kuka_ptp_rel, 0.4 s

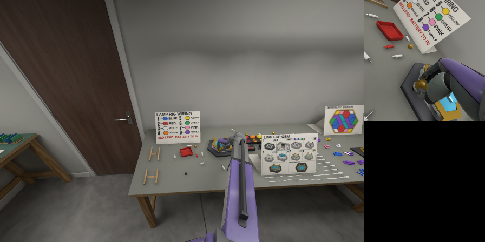R joints 36 84 142 33 -65 -64, 651 -306 938, -1 1 -100, 94 34 -1, 18, tips 14 31 122, 24 64 123, 6 63 123, -8 30 73, -16 31 64. Torso joints 706. Base. Camera 42 151 1703, 80 -17 -57, -21 -98 0

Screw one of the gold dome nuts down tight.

PTP_REL {A1 -7.22, A2 -0.47, A3 -42.0, A4 -33.81, A5 14.22, A6 62.48}
GRIP(2.7)
SET_index({index_x -0.7, index_y -1.0, index_z -0.7})
SET_ring({ring_x 0.1, ring_y -1.2, ring_z -4.2})
SET_little({little_x 0.2, little_y 0.0, little_z -3.5})
